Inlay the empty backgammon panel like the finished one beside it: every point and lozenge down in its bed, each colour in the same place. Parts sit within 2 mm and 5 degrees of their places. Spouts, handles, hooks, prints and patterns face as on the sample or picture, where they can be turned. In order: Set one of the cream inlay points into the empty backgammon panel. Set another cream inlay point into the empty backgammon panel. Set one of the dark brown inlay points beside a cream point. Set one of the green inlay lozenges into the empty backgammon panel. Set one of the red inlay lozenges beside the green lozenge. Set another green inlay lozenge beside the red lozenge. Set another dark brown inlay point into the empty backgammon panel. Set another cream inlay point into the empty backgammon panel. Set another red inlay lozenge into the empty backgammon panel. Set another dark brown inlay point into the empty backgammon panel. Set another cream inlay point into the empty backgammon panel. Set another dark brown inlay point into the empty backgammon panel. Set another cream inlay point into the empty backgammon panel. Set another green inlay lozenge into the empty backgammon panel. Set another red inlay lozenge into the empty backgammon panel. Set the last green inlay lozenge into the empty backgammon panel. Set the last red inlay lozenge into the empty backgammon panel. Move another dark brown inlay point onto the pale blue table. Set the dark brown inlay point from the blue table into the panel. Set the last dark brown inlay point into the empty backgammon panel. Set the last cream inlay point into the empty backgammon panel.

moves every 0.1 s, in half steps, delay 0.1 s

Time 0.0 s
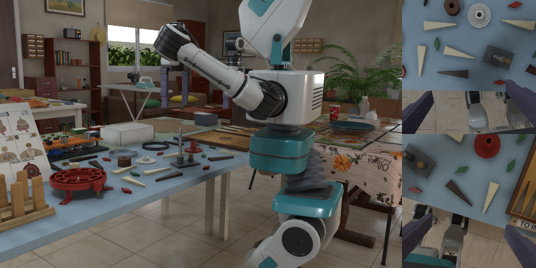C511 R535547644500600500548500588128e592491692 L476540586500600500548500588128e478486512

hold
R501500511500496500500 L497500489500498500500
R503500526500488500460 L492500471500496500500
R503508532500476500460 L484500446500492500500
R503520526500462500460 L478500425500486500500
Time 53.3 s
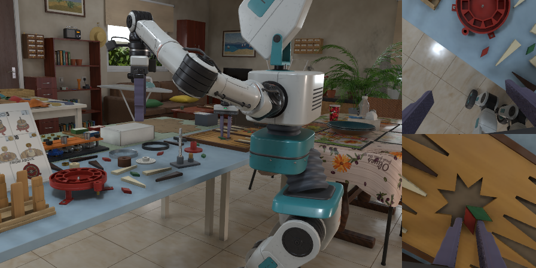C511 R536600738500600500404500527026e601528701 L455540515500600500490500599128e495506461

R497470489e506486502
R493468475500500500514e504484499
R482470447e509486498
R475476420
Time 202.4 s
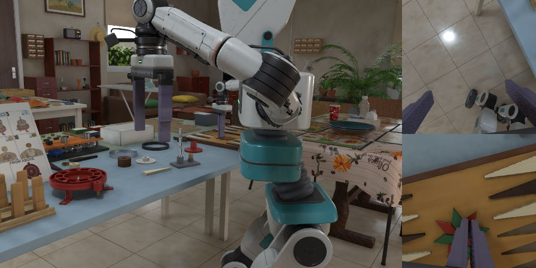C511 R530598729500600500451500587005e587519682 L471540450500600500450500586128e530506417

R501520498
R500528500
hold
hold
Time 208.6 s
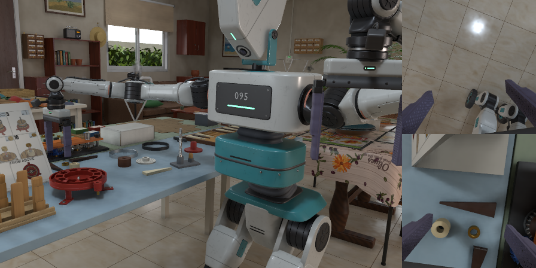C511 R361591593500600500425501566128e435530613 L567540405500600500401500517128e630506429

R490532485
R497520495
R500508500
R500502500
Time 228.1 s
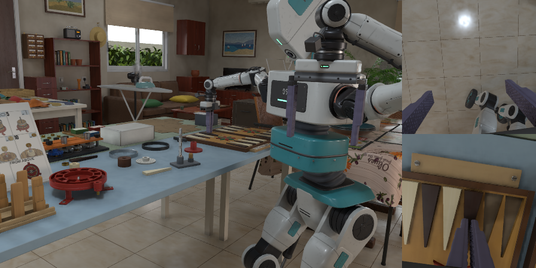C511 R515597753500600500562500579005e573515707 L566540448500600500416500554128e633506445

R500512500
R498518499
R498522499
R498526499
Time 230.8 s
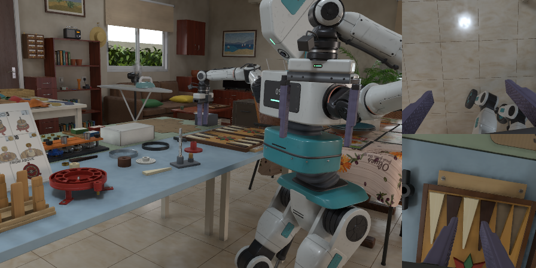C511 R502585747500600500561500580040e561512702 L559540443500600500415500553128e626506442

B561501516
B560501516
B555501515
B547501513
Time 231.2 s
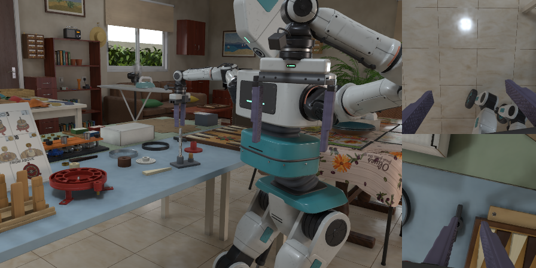C511 R466585729500600500556500583040e525512685 L540540428500600500412500548128e605506430

B537500510
B525500507
B512500503
hold
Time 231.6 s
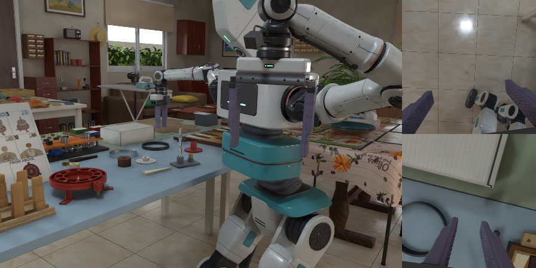C511 R449585719500600500554500584040e512512679 L531540421500600500411500546128e598506425

hold
hold
hold
hold
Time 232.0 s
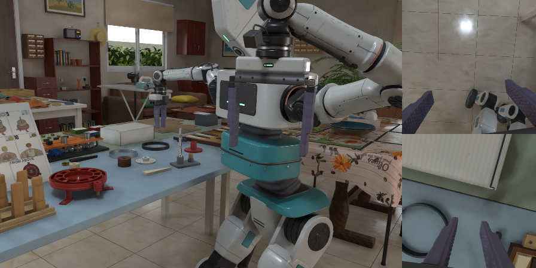C511 R449585719500600500554500584040e512512679 L531540421500600500411500546128e598506425

hold
R488498484500496500500
R474498466500492500500
R458498444500484500500
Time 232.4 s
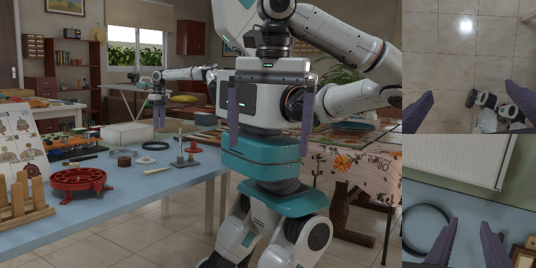C511 R446585715500600500551500586040e511512679 L531540421500600500411500546128e598506425

R447498429500478500500
R439498420500472500500
R436500417500468500500
R436500417500468500500
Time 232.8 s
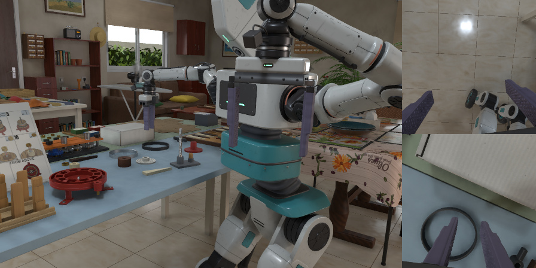C511 R433585699500600501533499594040e505513678 L531540421500600500411500546128e598506425

R436500417498468499500
R438500418500468500500
R439500416500468500500
R437500415500466500500
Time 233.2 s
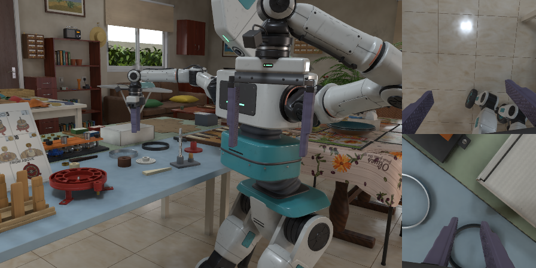C511 R419585680500600501509499600040e494517675 L531540421500600500411500546128e598506425

R436500417500466500500
R436502417498468501500
R436502417498468501500
R436500417500468500500
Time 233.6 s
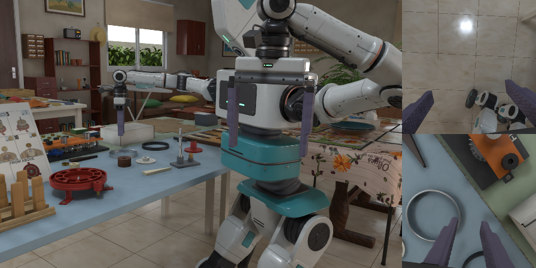C511 R405585662500600500483500599040e479525669 L531540421500600500411500546128e598506425

R436500417500468500500
R437500415499466502500
R438500418501466502500
R438500418502468501500e433510427
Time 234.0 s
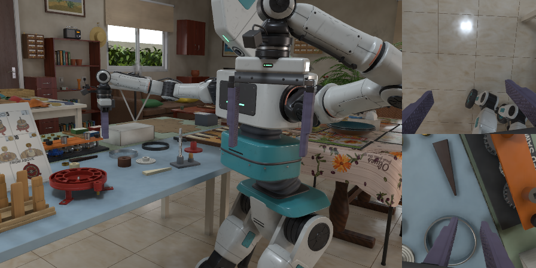C511 R391585644500600500459500591040e463533656 L531540421500600500411500546128e598506425

R436504417500468500500
R440518425499468502500
R450538436499468502500
R468550460501474502500
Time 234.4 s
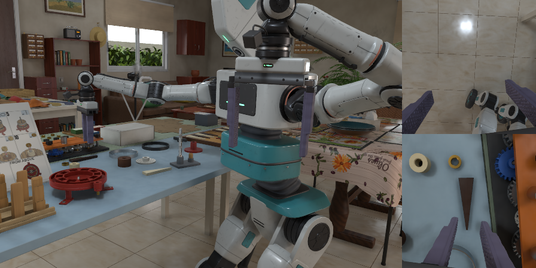C511 R379587629500600500440500580040e453533642 L531540421500600500411500546128e598506425

R485550481501480502500
R495538496500488500500
R498522499500494500500
R500510500
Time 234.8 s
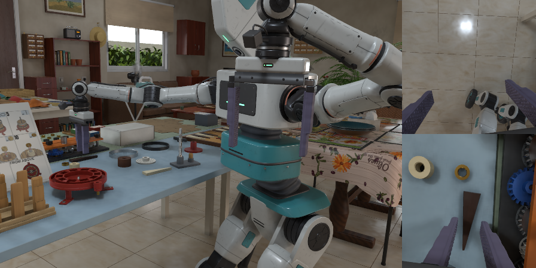C511 R376597625500600500430500571040e450537635 L531540421500600500411500546128e598506425

hold
hold
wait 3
R501500502
hold
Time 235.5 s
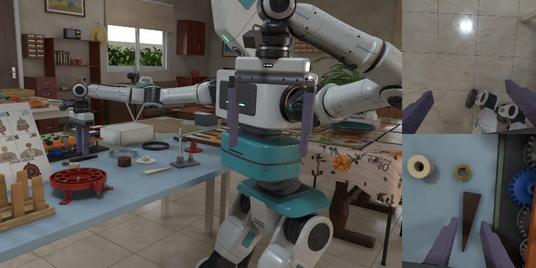C511 R376597625500600500430500571040e450537636 L531540421500600500411500546128e598506425

hold
hold
R502512499500502500496
R503526497
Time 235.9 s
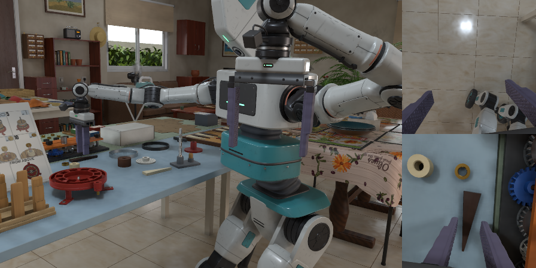C511 R377598625500600501430500571040e451537636 L531540421500600500411500546128e598506425

R502528499
R501520498
R500512500
R500508500
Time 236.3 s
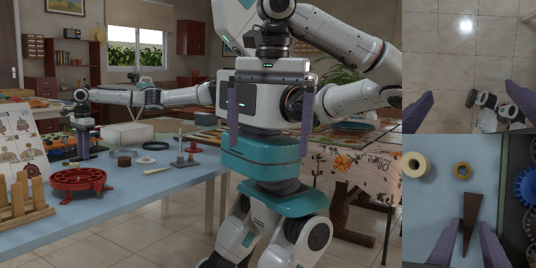C511 R377603625500600501430500572036e451539637 L531540421500600500411500546128e598506425

R500506500
hold
hold
R500498500498500499476
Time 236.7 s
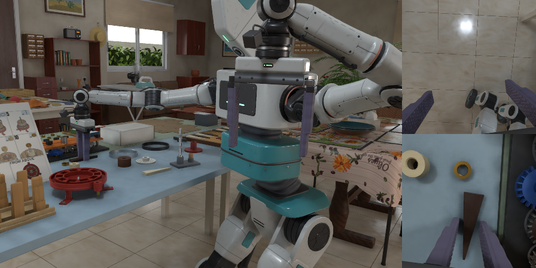C511 R377604625500600500430500572036e451540636 L531540421500600500411500546128e598506425

hold
hold
hold
hold
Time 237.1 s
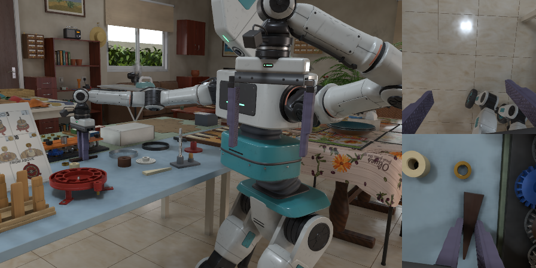C511 R377604625500600500430500572021e451540636 L531540421500600500411500546128e598506425

hold
R500482500
R500460500
R500444500
R500438500
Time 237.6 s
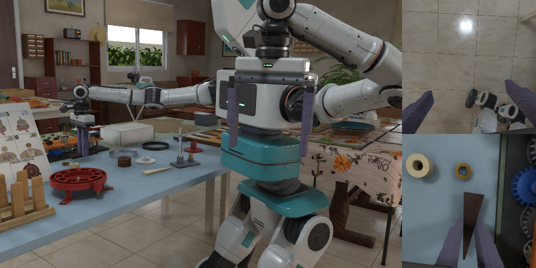C511 R377598625500600500430500572021e451538637 L531540421500600500411500546128e598506425

R500438500
R500446500
R501468498
R502490501
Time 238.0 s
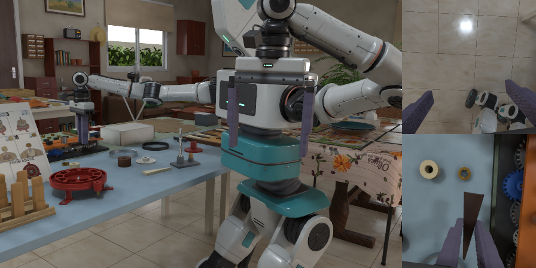C511 R377585625500600500430500572021e450533636 L531540421500600500411500546128e598506425

hold
hold
B499500500
B492500498
B480500495
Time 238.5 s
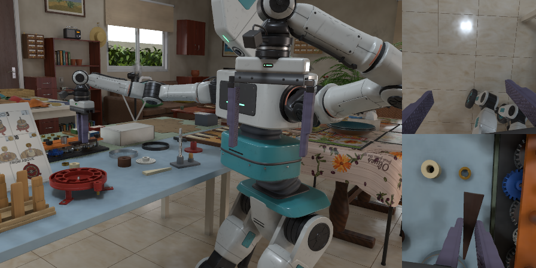C511 R377585625500600500430500572021e451533637 L531540421500600500411500546128e599506425

B467500491
R501496502499500502500 B455501488
B446501485
B441501484
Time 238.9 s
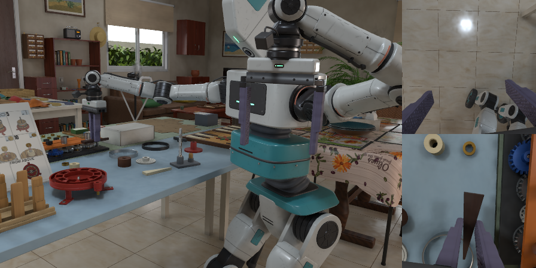C511 R390585635500600500432500573021e463533645 L539540428500600500412500548128e606506430

B440501484
B442501484
R501500498 B446500485
B454500487
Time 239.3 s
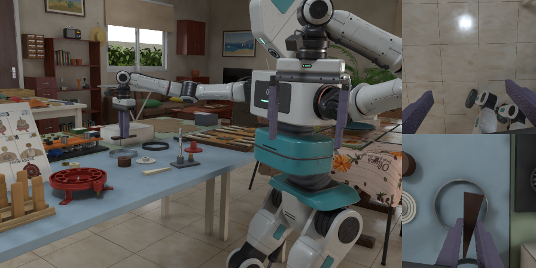C511 R421585658500600500436500577021e498533665 L558540442500600500415500553128e627506442

B466500491
B479501494
B492501498
hold
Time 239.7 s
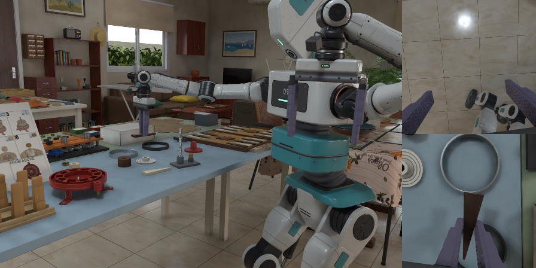C511 R436585668500600500438500579021e510533672 L567540449500600500416500555128e634506446

hold
hold
hold
hold
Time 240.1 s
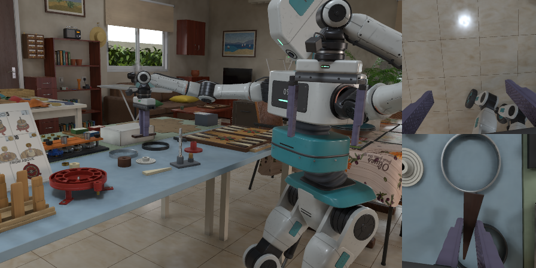C511 R435585667500600500438500578021e509533671 L567540448500600500416500555128e634506445

hold
R513496514500504500500
R527492530500508500500
R545492552500514500500
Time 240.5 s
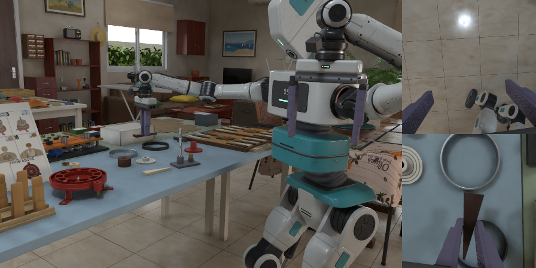C511 R438584671500600500440500580021e512533675 L567540448500600500416500555128e634506445

R560494567500520500500
R568496575498524499500
R570498576499528498500
R570502576499530498500
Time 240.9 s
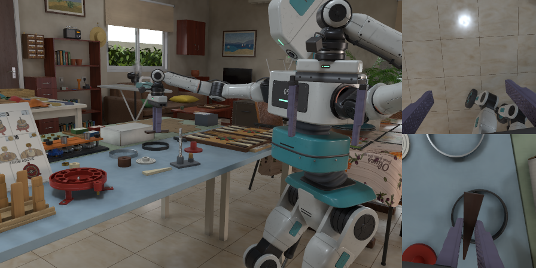C511 R450583684499600500453500588021e522533687 L567540448500600500416500555128e634506445

R569504578500530500500
R569506578500530500500
R569506578499530498500
R569508578499528498500
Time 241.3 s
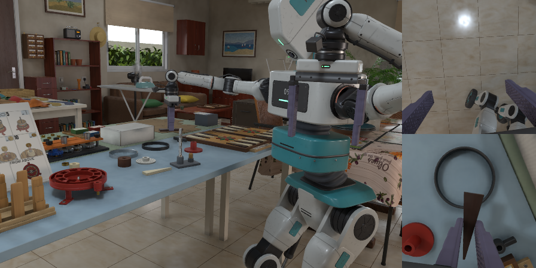C511 R468585703500600500478500597021e543525701 L567540448500600500416500555128e634506445

R567510577500528500500e566460525
R567510577500530500500
R569508578500530500500
R569508578500530500500
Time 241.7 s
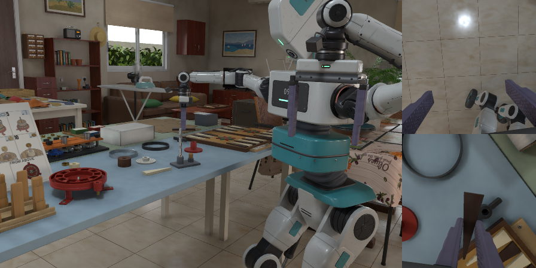C511 R483587721500600500500500600021e557516705 L567540448500600500416500555128e634506445

R570508576500530500500
R569508578501530498500
R567508577501530498500
R567508577500530500500
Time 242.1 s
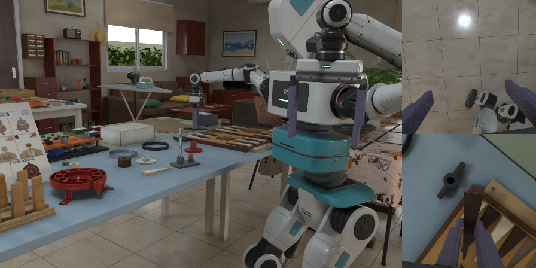C511 R498589738500600499523501597021e566512706 L567540448500600500416500555128e634506445

R569508578502528501500
R569508578502528501500
R567508577501530498500
R567514577501530498500
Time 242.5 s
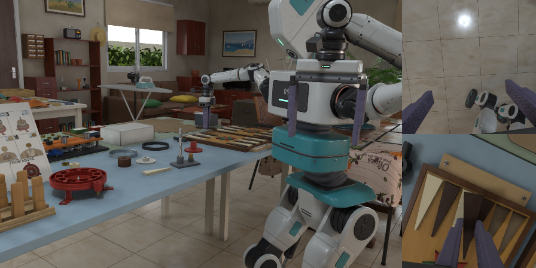C511 R514590755500600499544501590021e570512707 L567540448500600500416500555128e634506445

R563522572501528498500
R550526558502524501500
R533528538502518501500
R517524519501510498500
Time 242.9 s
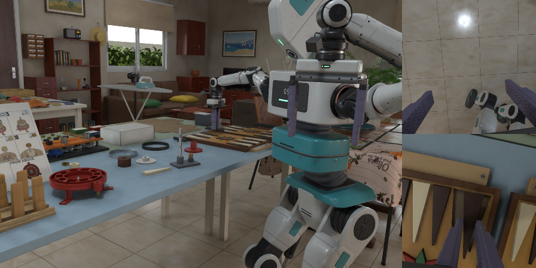C511 R525596767499600500560501580021e569516707 L567540448500600500416500555128e634506445

R506518508501504498500
hold
hold
hold
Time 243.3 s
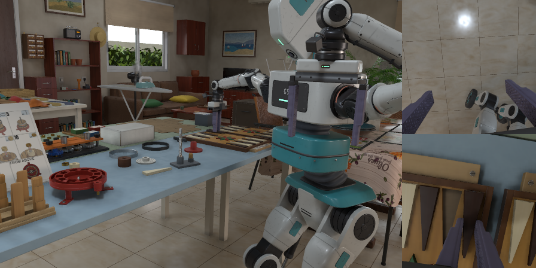C511 R526598768500600500561500579021e568518707 L567540448500600500416500555128e634506445

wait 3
R498500499
hold
R499500498
hold
R500500500
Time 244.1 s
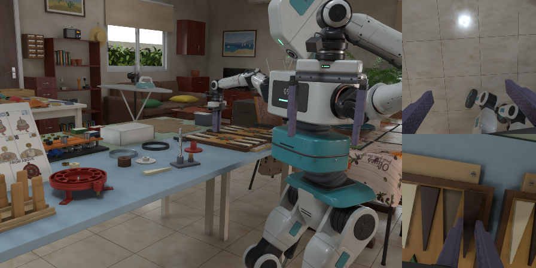C511 R526598768500600500561500579021e568518707 L567540448500600500416500555128e634506445

hold
R502502499
R505502497500502500500
R507502498
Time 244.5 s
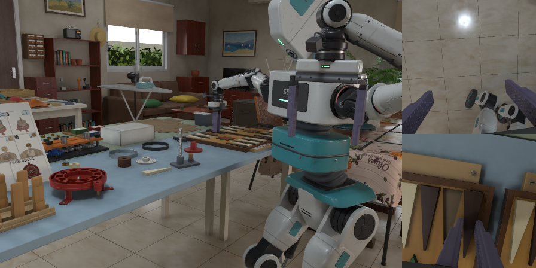C511 R526599768500600500562500579021e568518708 L567540448500600500416500555128e634506445

R504502501
R500502500501500502500
hold
R501502498
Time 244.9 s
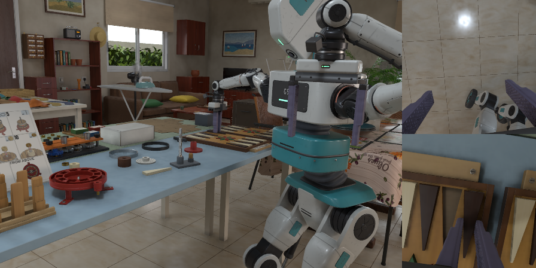C511 R527599768499600501562500578021e570517708 L567540448500600500416500555128e634506445

R500502500
R499502502
R500502500499500498500
R498504499499500498510
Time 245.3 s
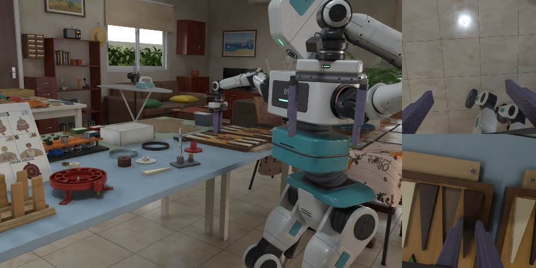C511 R527599768500600500562500578021e569517708 L567540448500600500416500555128e634506445

R498504499500500500505
hold
hold
R500500500
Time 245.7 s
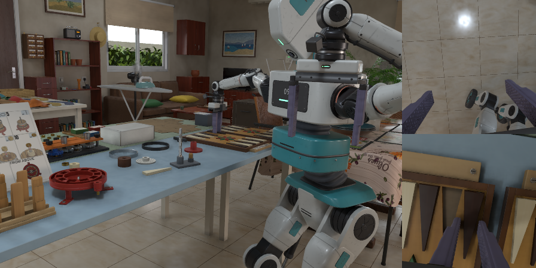C511 R526600768500600500562500578031e569518708 L567540448500600500416500555128e634506445

hold
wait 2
R502494501
R500484500
R500482500
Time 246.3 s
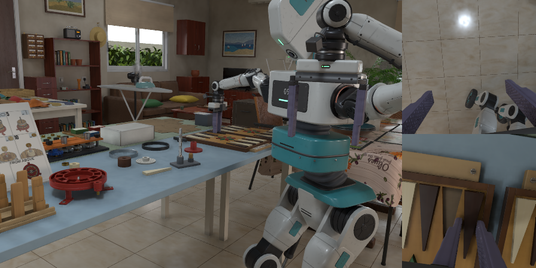C511 R527599768500600500562500578026e570517708 L567540448500600500416500555128e634506445

hold
R500498500
hold
hold
R500500500500500500481
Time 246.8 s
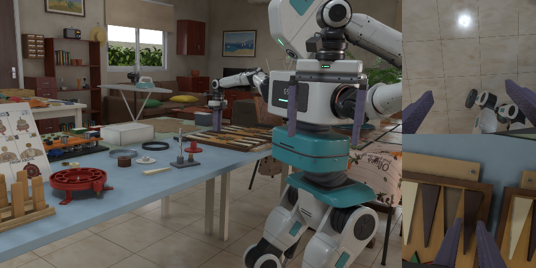C511 R526597768500600500562500578026e570516707 L567540448500600500416500555128e634506445

hold
hold
hold
hold
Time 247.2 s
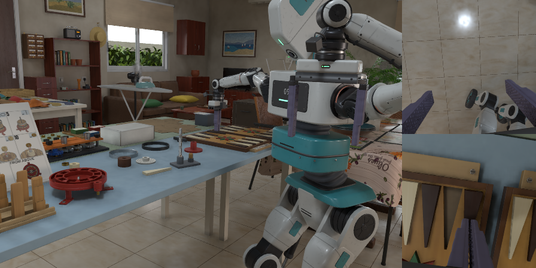C511 R527597768500600500562500578003e570516707 L567540448500600500416500555128e634506445

hold
R500504500
R500508500
R498514501
R498520501
R498526501
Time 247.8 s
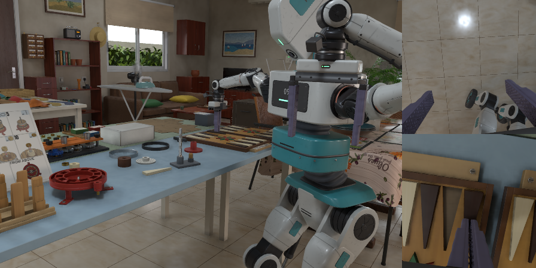C511 R527598768500600500562500578003e569517708 L567540448500600500416500555128e634506445

R498528501
R498530501
hold
hold
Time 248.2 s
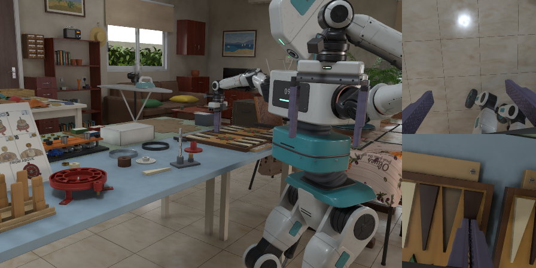C511 R526599768499600500562500578003e568518708 L567541448500600501416499555128e634506445

R498510501
R498488499
R494472490500498500500
R491462474500494500537
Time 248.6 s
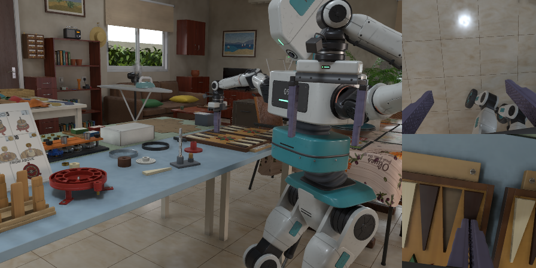C511 R526598768500600500562500578003e570516707 L567540449500600500416500555128e634506445

R479468448500490500500
R467474424500486500500
R462480408500482500500
R458486401500480500500
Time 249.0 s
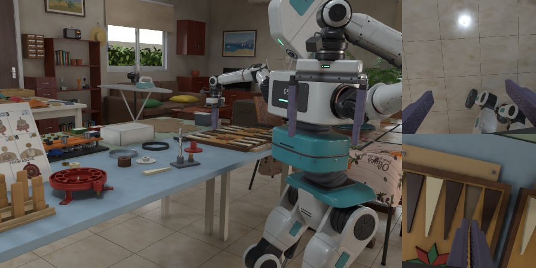C511 R520591755500600501555499584026e577509706 L567540448500600500416500555128e634506445

R454494400498480501500
R454496400498480501500
R454496400498480499500
R454496400498478499500
